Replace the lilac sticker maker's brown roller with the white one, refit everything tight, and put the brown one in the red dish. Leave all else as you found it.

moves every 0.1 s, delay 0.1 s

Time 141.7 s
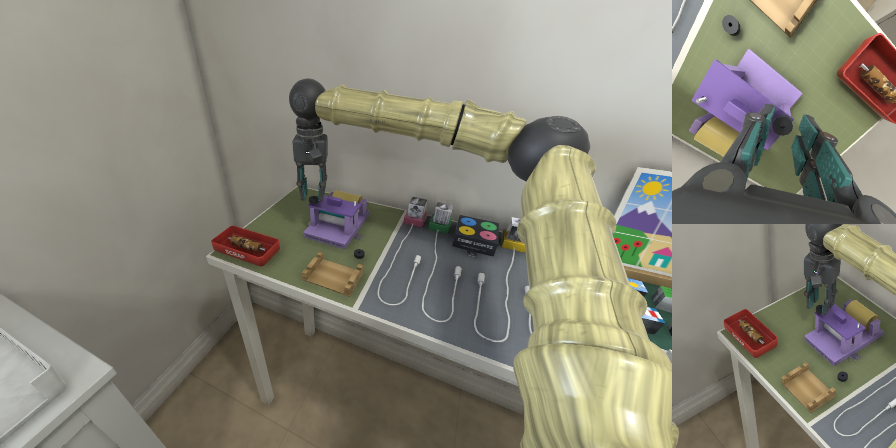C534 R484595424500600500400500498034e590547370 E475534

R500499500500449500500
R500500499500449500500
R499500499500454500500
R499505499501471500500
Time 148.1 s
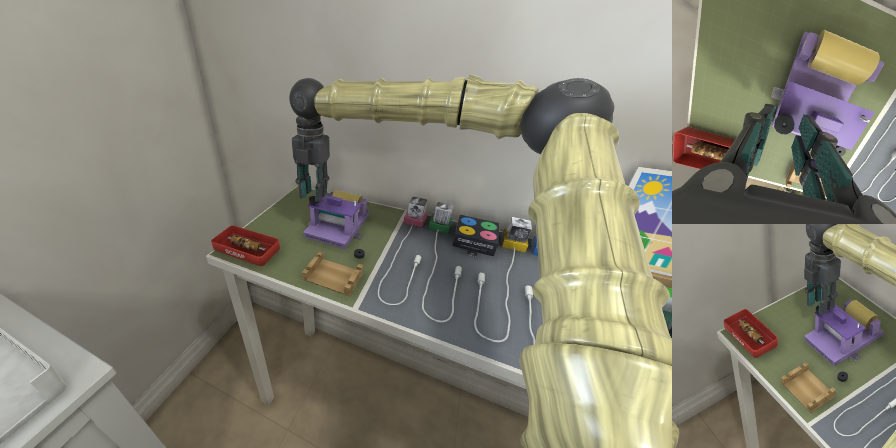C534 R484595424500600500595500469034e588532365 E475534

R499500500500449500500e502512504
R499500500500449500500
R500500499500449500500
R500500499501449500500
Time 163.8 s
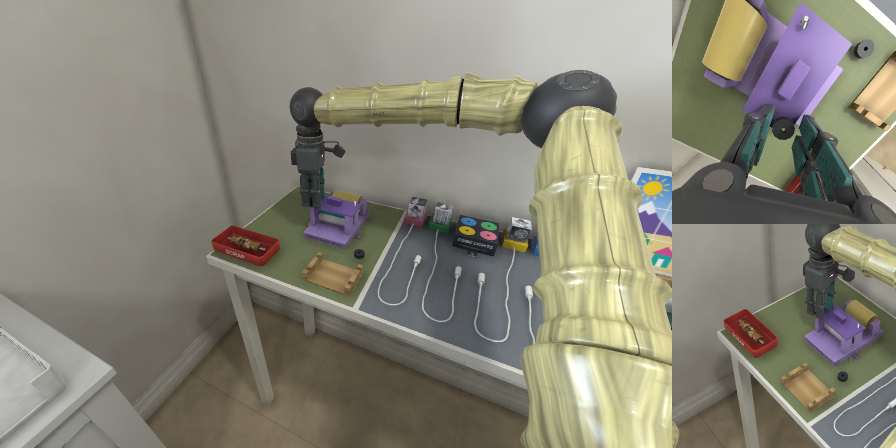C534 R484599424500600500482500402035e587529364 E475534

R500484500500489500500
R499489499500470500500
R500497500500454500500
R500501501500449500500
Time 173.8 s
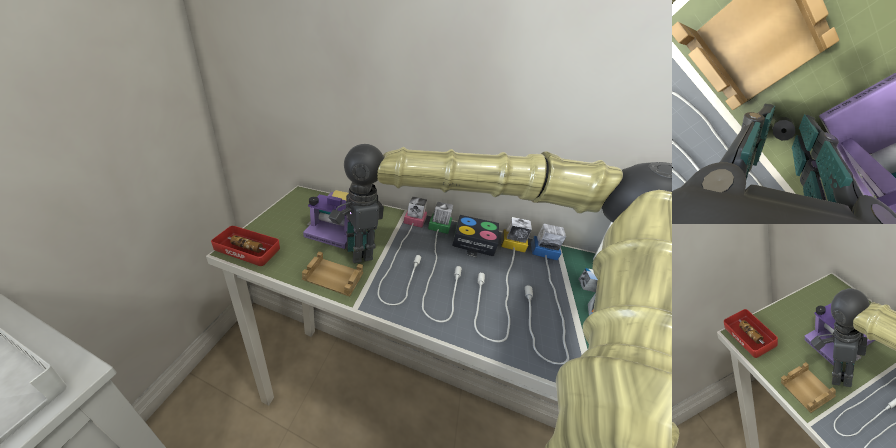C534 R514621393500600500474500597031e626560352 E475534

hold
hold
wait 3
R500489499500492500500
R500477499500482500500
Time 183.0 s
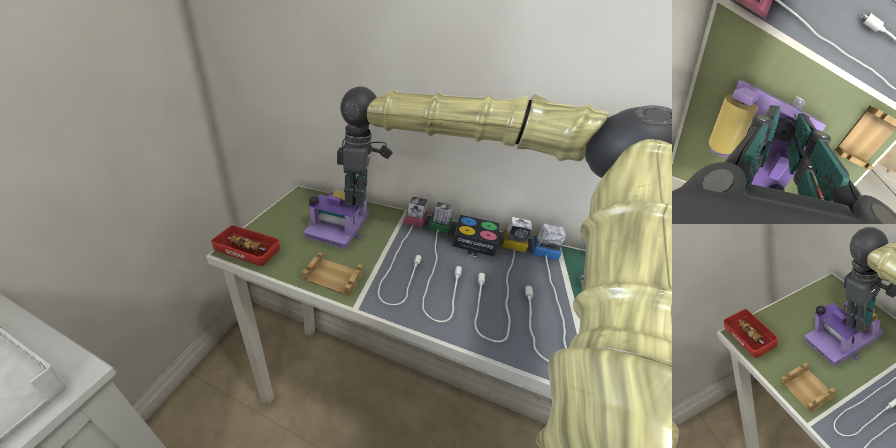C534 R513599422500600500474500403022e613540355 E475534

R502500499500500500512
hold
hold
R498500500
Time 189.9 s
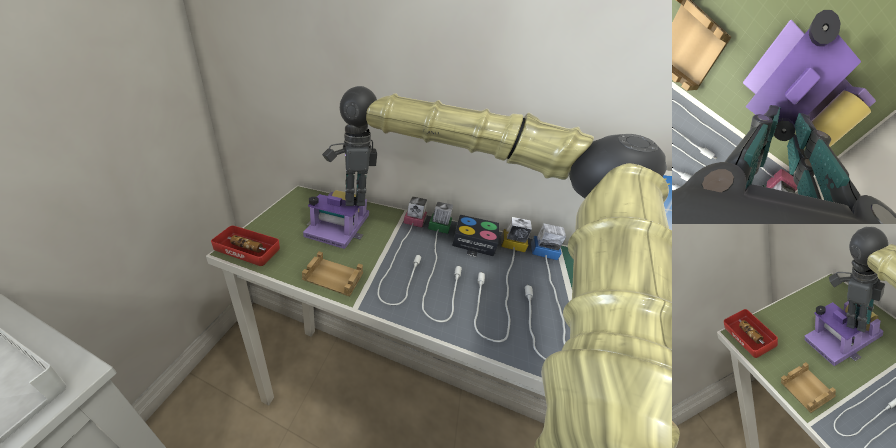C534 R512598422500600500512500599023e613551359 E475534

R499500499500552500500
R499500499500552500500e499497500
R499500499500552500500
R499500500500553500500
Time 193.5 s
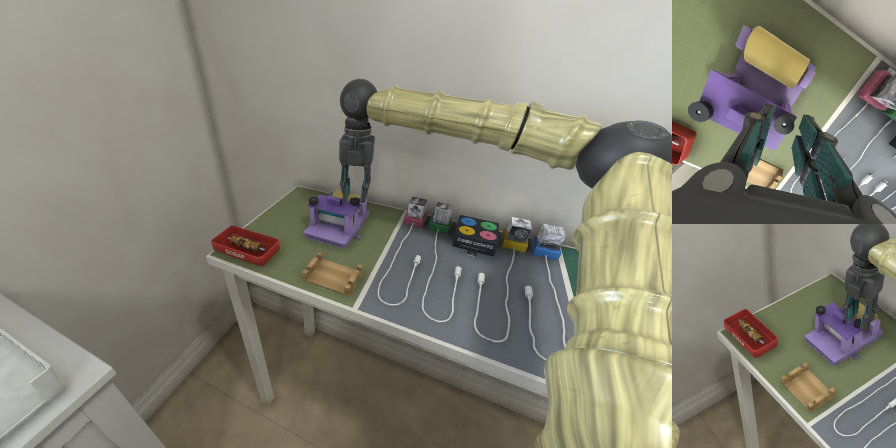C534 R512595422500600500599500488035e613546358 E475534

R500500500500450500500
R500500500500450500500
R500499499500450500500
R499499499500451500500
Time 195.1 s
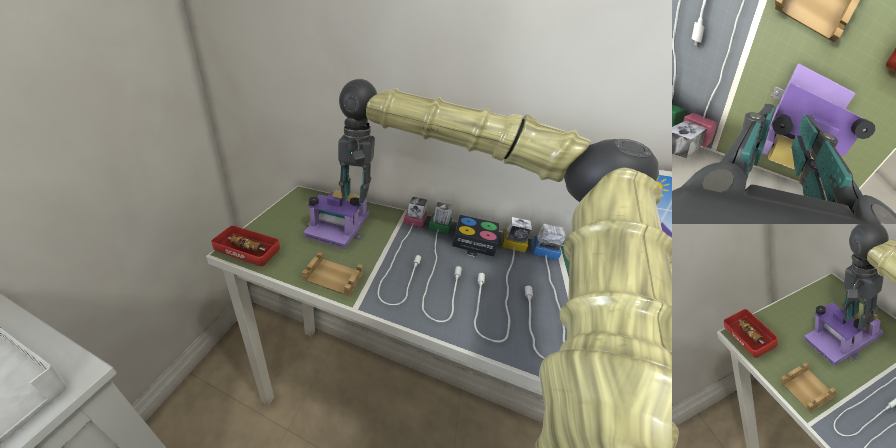C534 R512595422500600500402500521035e613553360 E475534

R499500499500450500500
R499499499500450500500
R499499499500450500500
R499503500500459500500e499506502
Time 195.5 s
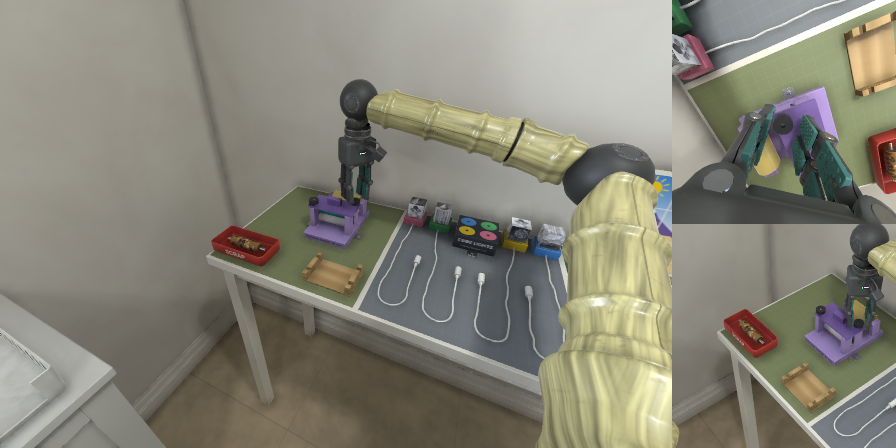C534 R512595422500600500415500448035e613555360 E475534

R499508499500477500500
R500510499500492500500
R500507500
R499504500
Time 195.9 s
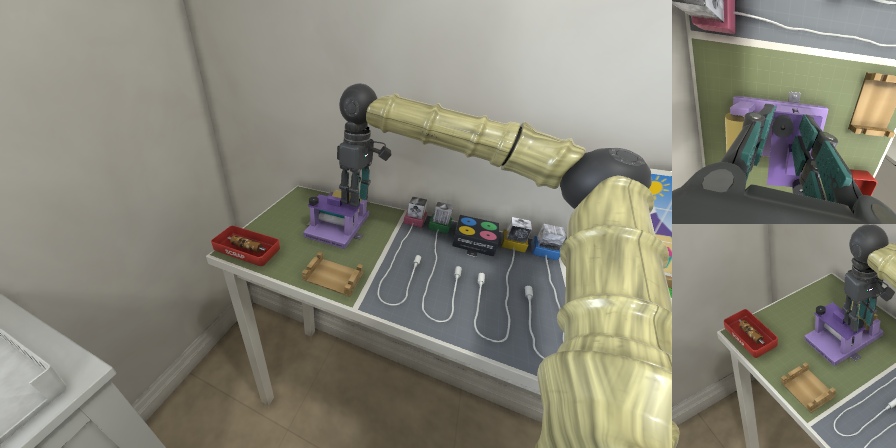C534 R512598422500600500442500419035e613558361 E475534

hold
hold
hold
R500499500501500500465
hold
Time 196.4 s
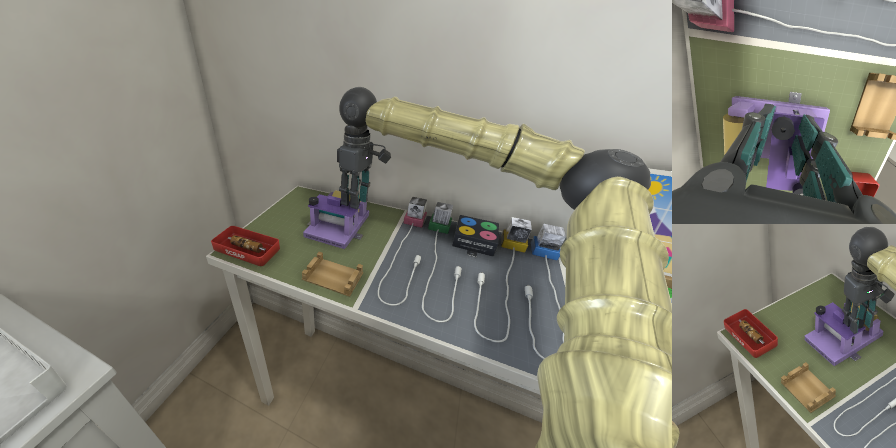C534 R512599422500600500442500419035e613558361 E475534

hold
hold
R499500498499509500500
R499500498499529500500
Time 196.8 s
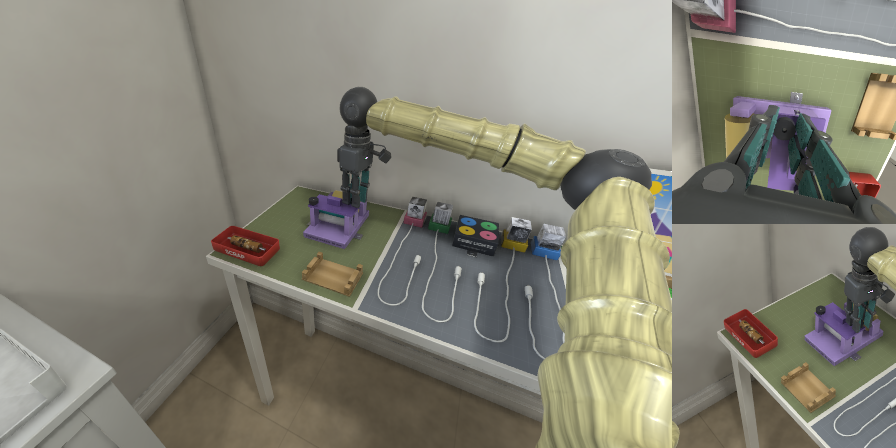C534 R512599422500600501442500419025e613558360 E475534

R499500498500544500500
R498500499500549500500e500500500
R498500500499552500500
R498500499499551500500
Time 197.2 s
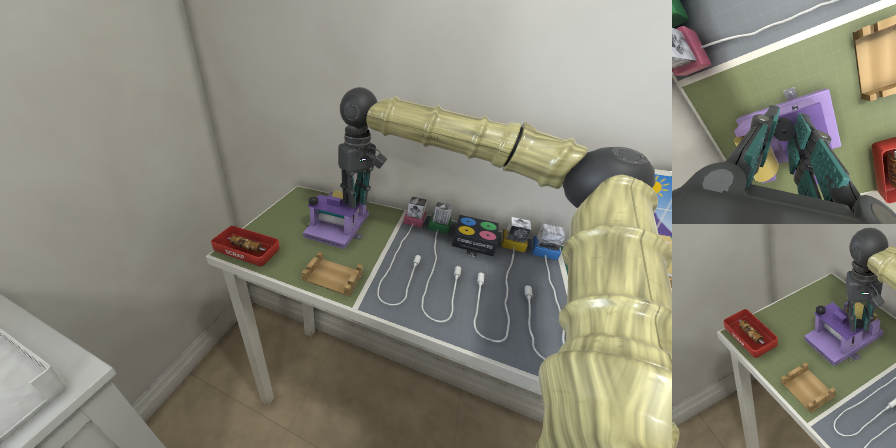C534 R512599422500600501408500461023e614557360 E475534

R498500499499551500500
R498500499500550501500
R498500499500550501500e499498500
R498500499500550501500
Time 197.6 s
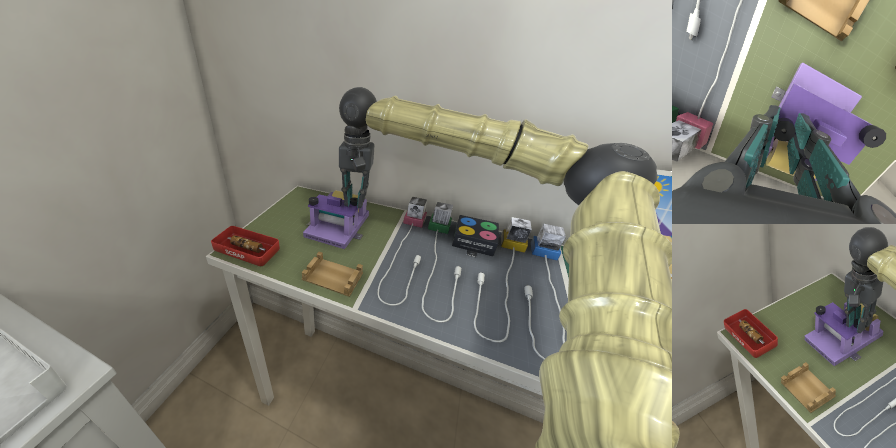C534 R512599422500600500407500536022e613555360 E475534

R498500499500550501500
R499500499500550501500
R499500499500550501500e500500500
R499500499500550500500
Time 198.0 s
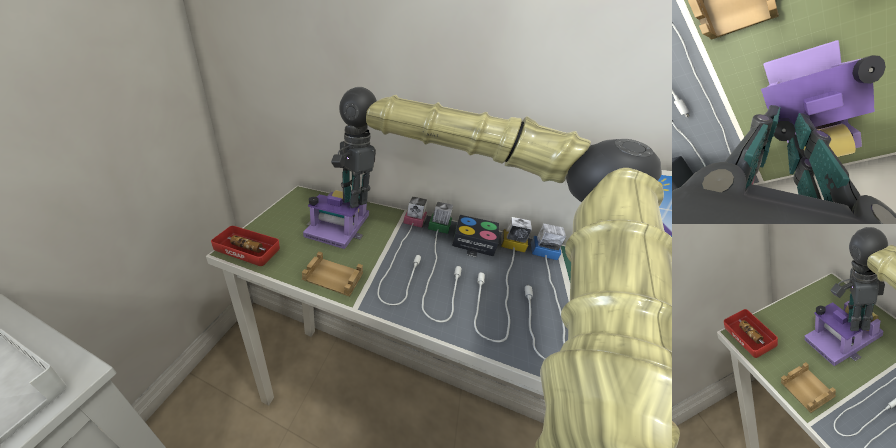C534 R512599422500600500457500590022e613553359 E475534

R498500499500550501500
R498500499500551501500
R499500499500551500500
R499500499500552500500e499498500
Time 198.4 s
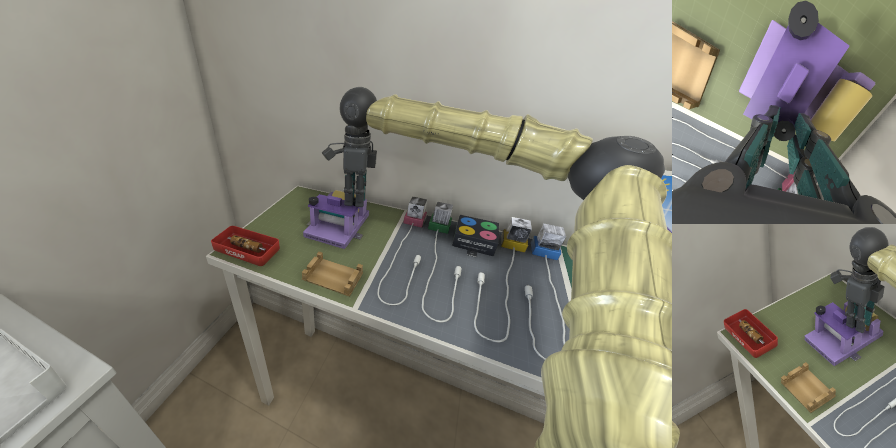C534 R512599422500600500531500595022e613551359 E475534

R499500499500552500500
R499500499500552500500
R498500499500553500500
R499500499500552500500e500497499
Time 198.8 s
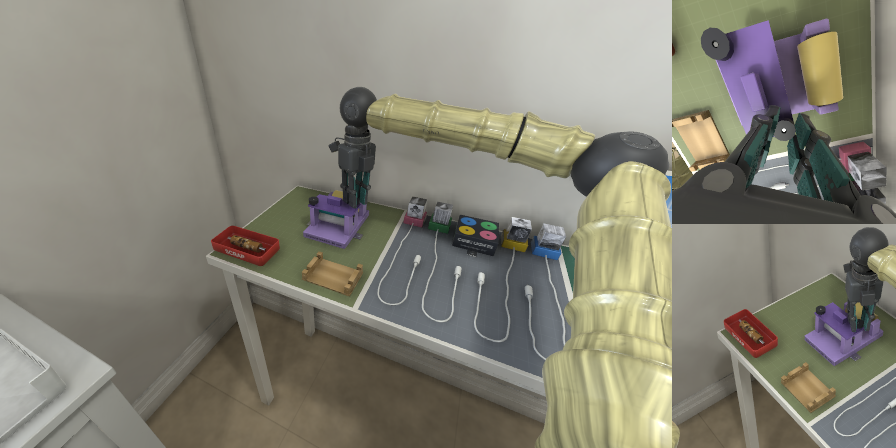C534 R512599422500600500589500546022e613550358 E475534

R499500499500552500500
R499500499500552500500
R499500499500552500500
R499500499500552500500e500497499
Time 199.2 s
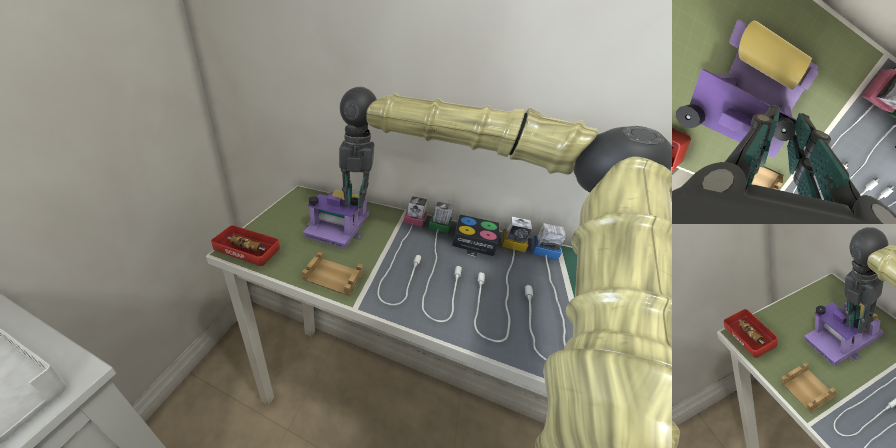C534 R512599422500600500595500469022e613547358 E475534

R499500499500552500500
R499500499500552500500
R499500500500552500500
R499500499500552500500e499495499
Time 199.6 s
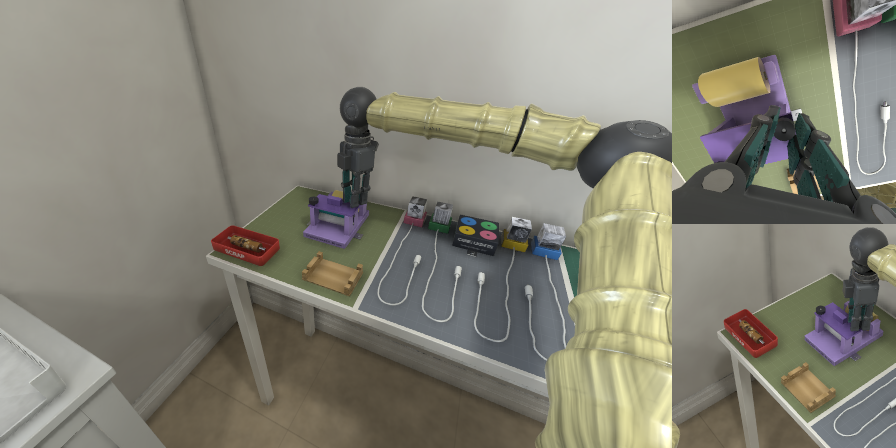C534 R512599422500600500544500410022e613545357 E475534

R499500499500551500500
R499500499500537500500
R499500499500515500500
R499500499500503500500
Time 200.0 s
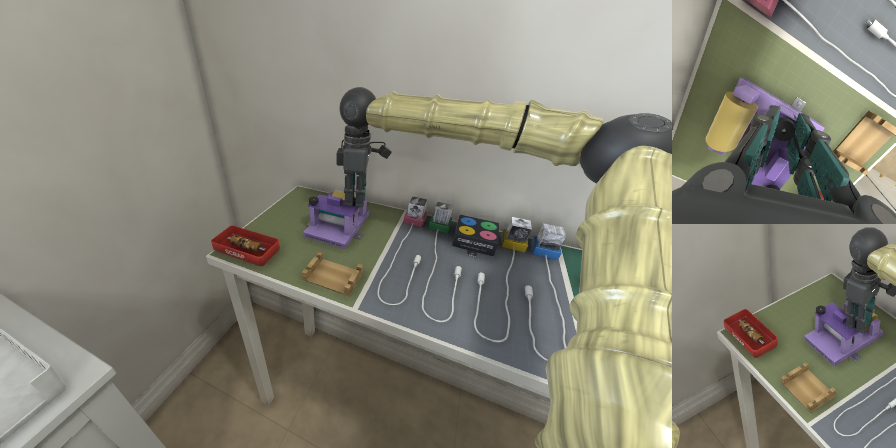C534 R512599422500600500476500403022e612542357 E475534

hold
R499500499500500500512
hold
hold
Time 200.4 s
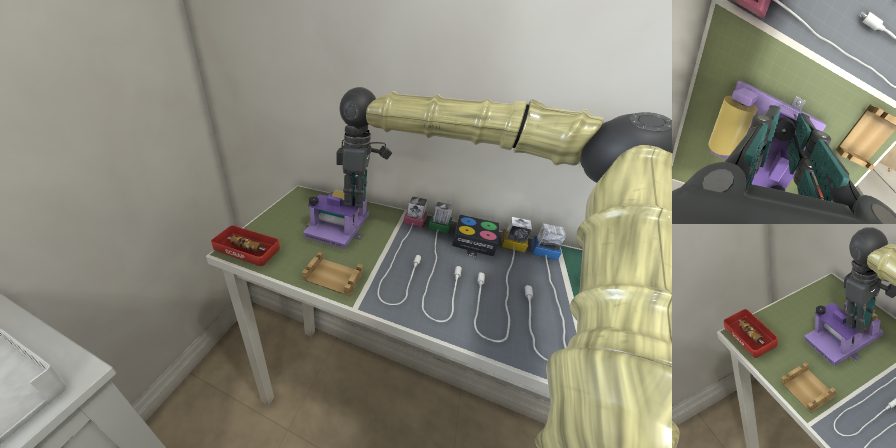C534 R512599422500600500473500404027e612542357 E475534

R500499500
hold
R500493500500498500500
R500485499500496500500
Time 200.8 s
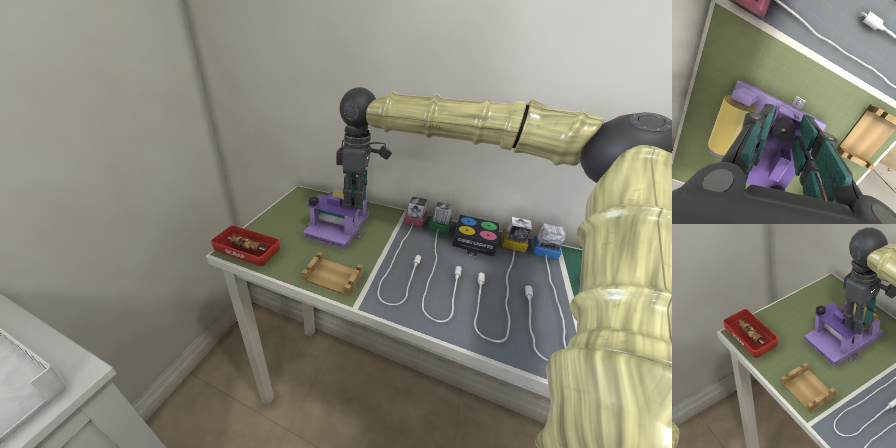C534 R512599422500600500474500404035e612542356 E475534

R499486499500482500500e500502501
R499494499500463500500
R500501500500452500500
R499500500500450500500
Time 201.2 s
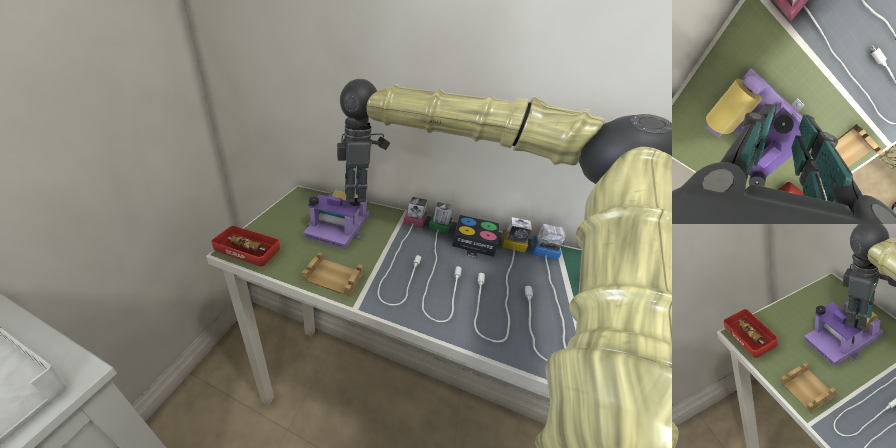C534 R512595422500600500512500401035e613543357 E475534

R499499499500450500500
R499500499501451500500
R500500500501451500500e501508502
R500500500500450500500
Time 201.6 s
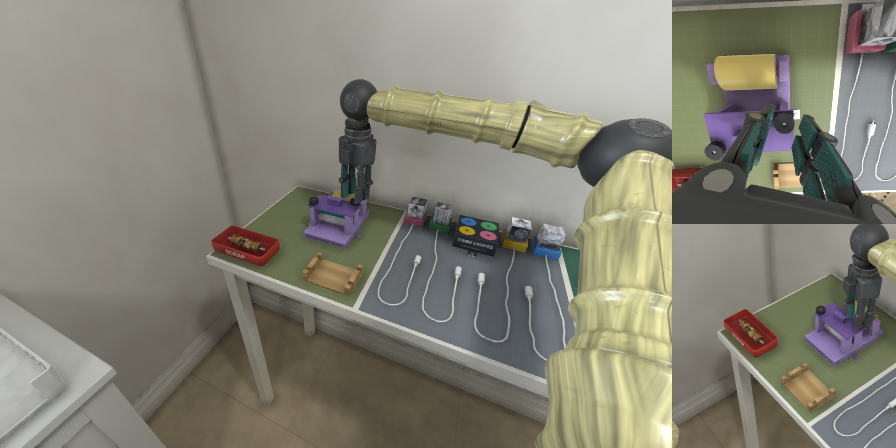C534 R512595422500600500577500436035e613545357 E475534

R499500500500450500500
R499499499500451500500
R500499499500450500500
R500500499500450500500e500507502
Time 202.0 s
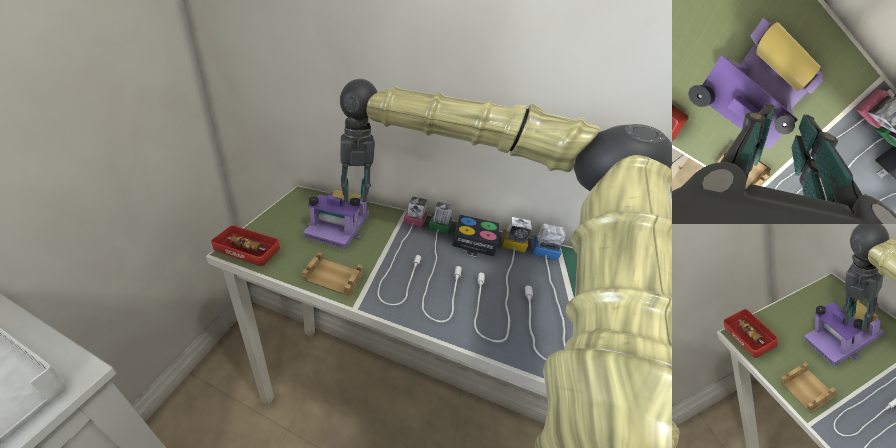C534 R512595422500600500600500508035e613547358 E475534

R499500500500451500500
R499500500500450500500
R500499499501450500500
R500500499501451500500e501507502
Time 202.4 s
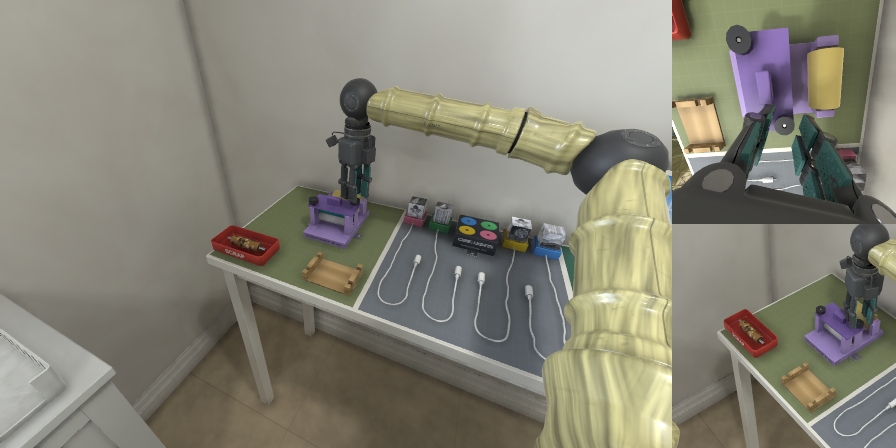C534 R512595422500600500567500574035e613549358 E475534

R500500500500450500500
R499500500500450499500
R499499499500450500500
R499499499500450500500
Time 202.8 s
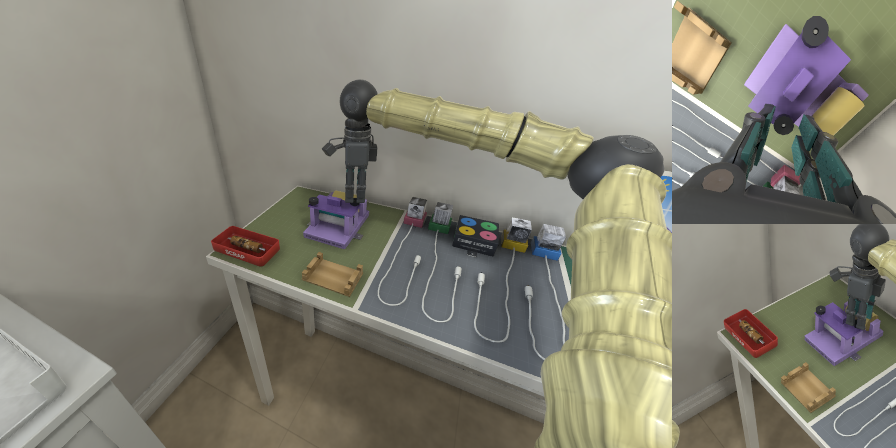C534 R512595422500600500497500600035e613551359 E475534

R500500500500451500500e501507501
R499500500500450500500
R499500500500450500500
R499499499500450500500
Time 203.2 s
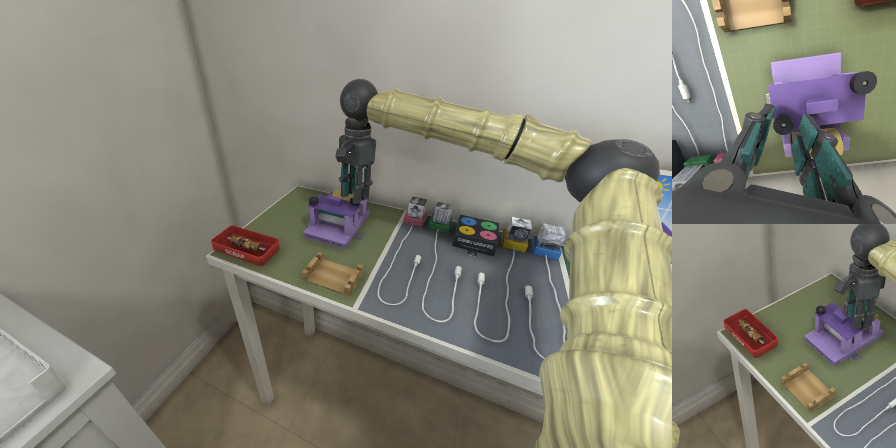C534 R512595422500600500429500570035e613553360 E475534

R500499499501451500500
R500500499501450500500e501506501
R499500499500450499500
R499500500500451499500
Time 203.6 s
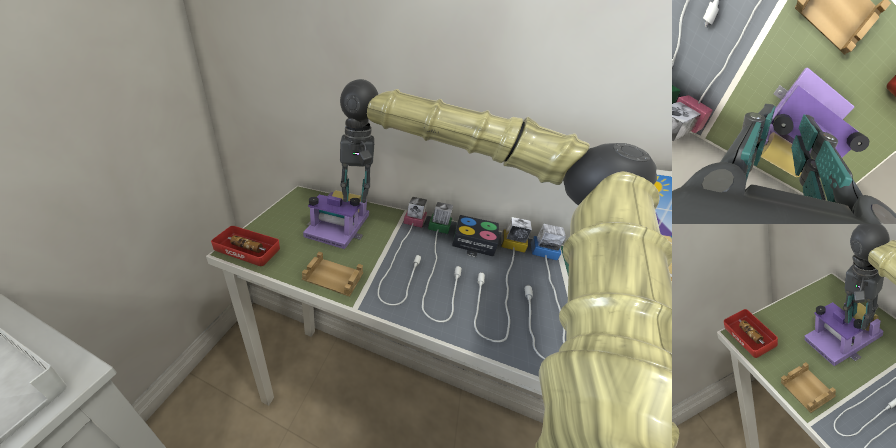C534 R512595422500600500400500502035e613555360 E475534

R499499500500450500500
R500499499500450500500e500505501
R500500499500453500500
R499506500500468500500
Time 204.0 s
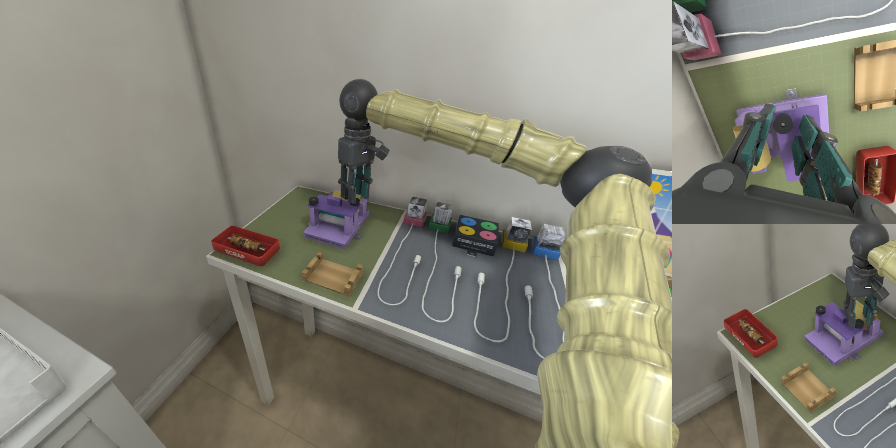C534 R512595422500600500426500433035e613556361 E475534

R499510500500485500500
R500510499500495500500
R500506499
R500502500
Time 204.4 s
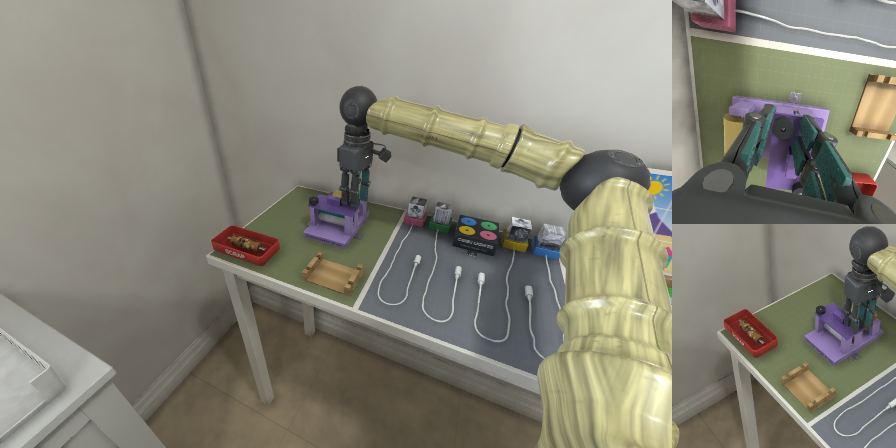C534 R512599422500600500443500418035e613558361 E475534

R499500500
hold
hold
R500500499500500500465
hold
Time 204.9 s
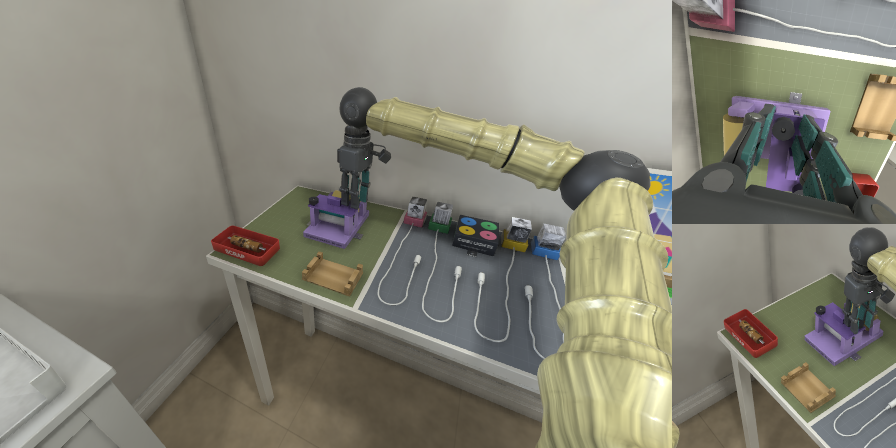C534 R512599422500600500443500418035e613558361 E475534

R499499500
hold
R498499499500503500500
R498499499500519500500
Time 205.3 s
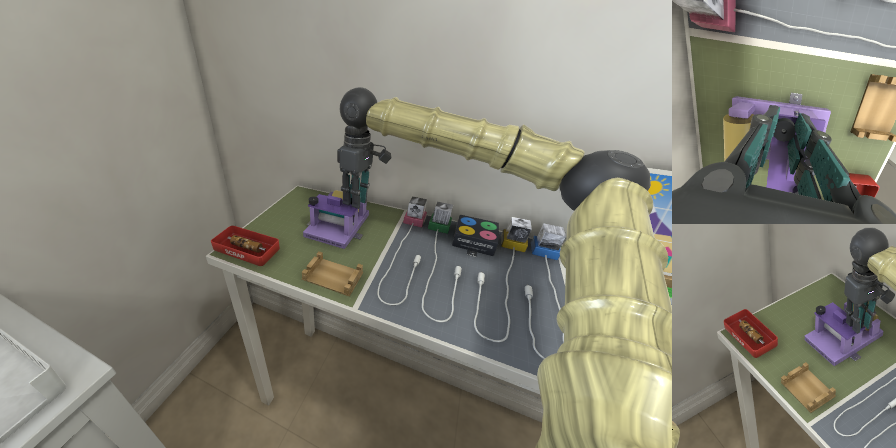C534 R512599422500600500442500418023e613558361 E475534

R498499499500538500500e500500500
R498499499500548500500
R497499499500551500500
R497499499500550500500
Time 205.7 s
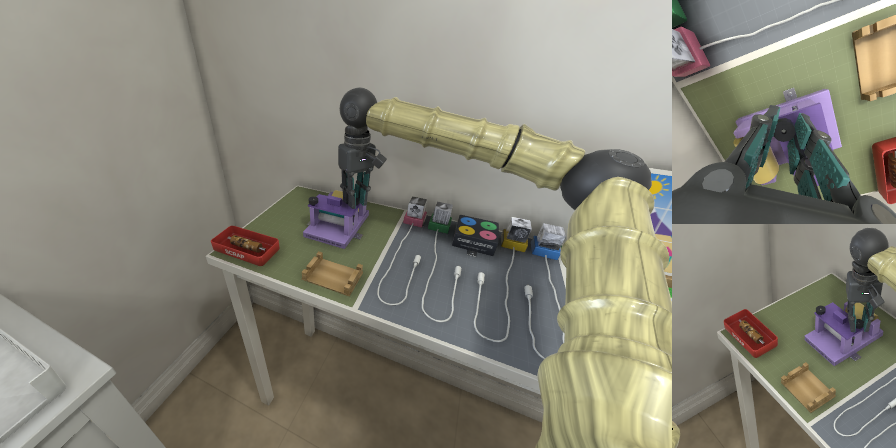C534 R512599422500600500407500462023e613558360 E475534

R498499499500550500500
R498499499500550500500e500500500
R498499499500549500500
R498499499500550500500
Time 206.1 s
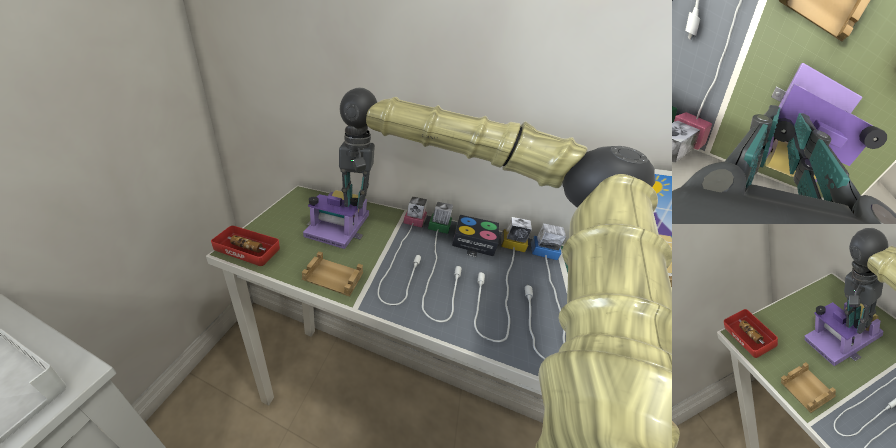C534 R512599422500600500407500536023e613556360 E475534

R499499499500550500500
R499499499500550500500
R499499499500550500500e499498500
R498499499500550500500
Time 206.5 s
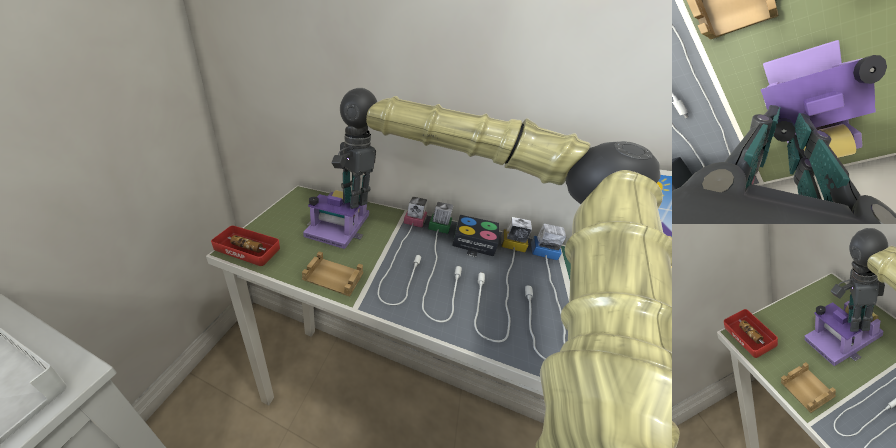C534 R513599422500600500457500590023e614554359 E475534

R498499499500549500500
R498499499500550500500
R499499499500550500500e501498499
R499499499500549500500
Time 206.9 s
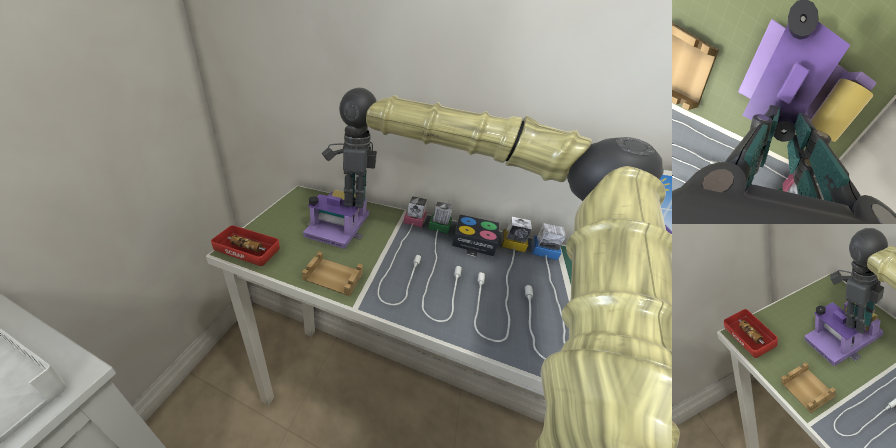C534 R512599422500600500531500595023e613552359 E475534

R499499499500549500500
R499499499500550501500
R499499499500549501500e500497499
R499499500500550500500
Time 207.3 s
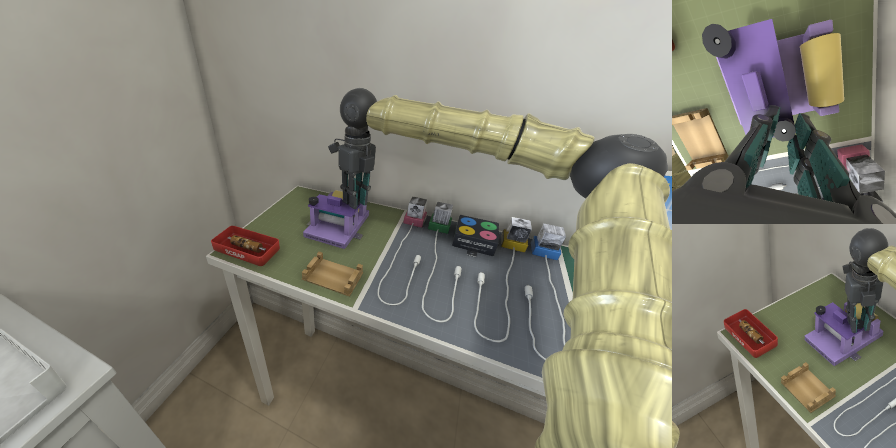C534 R512599422500600500587500549023e613551359 E475534

R499499500500550500500
R499499500500550500500e500496499
R499499500500549500500
R499499500500549500500
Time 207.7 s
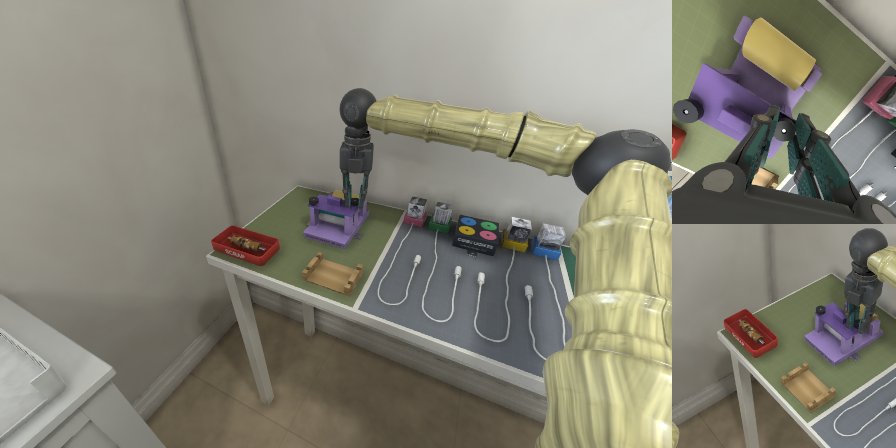C534 R512599422500600500597500475023e613549358 E475534

R499499500500549500500e500497499
R499499500500549501500
R499499500500550501500
R499499500500552500500
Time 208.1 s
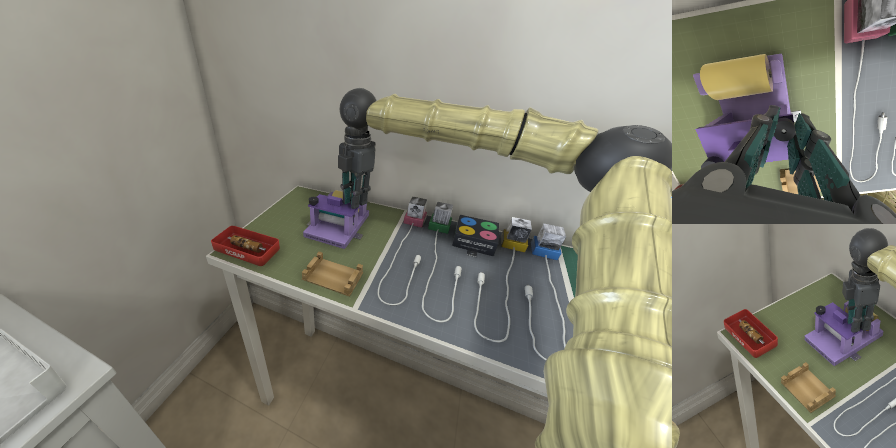C534 R512600422500600500555500416023e613547358 E475534

R499499499500553500500e499496499
R499499499500552500500
R499499499500538500500
R499499499500517500500
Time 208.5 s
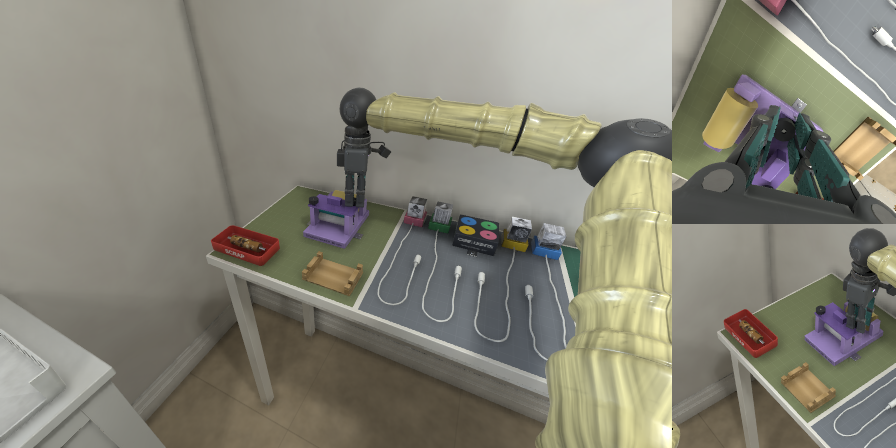C534 R512599422500600500481500402023e613545357 E475534

hold
hold
R499499499500499500512
hold
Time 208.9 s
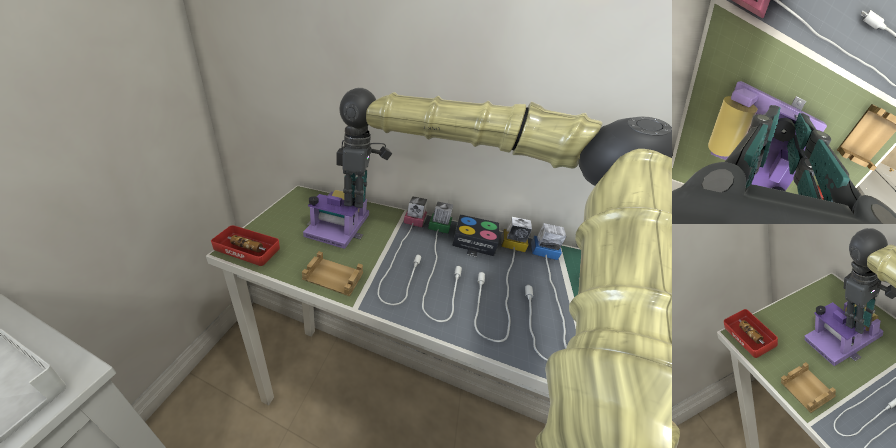C534 R512599422500600500473500404023e613544357 E475534

hold
hold
R500498500
R500490500500498500500
R499483500500492500500
